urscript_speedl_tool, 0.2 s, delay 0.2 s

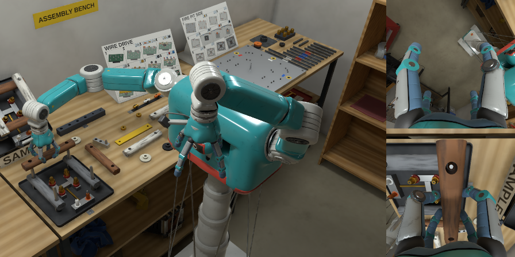R -505 1103 1192, 1 100 1, -3 -1 100, 47, tips 0 -29 122, 32 0 123, 0 32 122, -29 0 122. L 56 664 734, 0 100 0, -72 0 69, 126, tips 0 73 123, 73 0 123, 0 -73 123, -73 0 123. Base. Camera 1240, 4 62 79, 100 -6 0

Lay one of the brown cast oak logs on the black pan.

speedl(in_tool([0.001, 0.001, 0.009, 0.00, 0.00, 0.00]), a=5) # right
rq_move(189) # right
set_thumb([0.000, 0.000, 0.000]) # right
set_index([0.000, 0.000, 0.000]) # right
set_middle([0.000, 0.000, 0.000]) # right
set_ring([0.000, 0.000, 0.005]) # right
speedl(in_tool([0.000, 0.000, 0.000, 0.00, 0.00, 0.00]), a=5) # left
rq_move(0) # left
set_thumb([0.000, 0.000, 0.000]) # left
set_index([0.000, 0.000, 0.000]) # left
set_middle([0.000, 0.000, 0.000]) # left
set_ring([0.000, 0.000, 0.000]) # left
set_base([0.000, 0.000, 0.00])
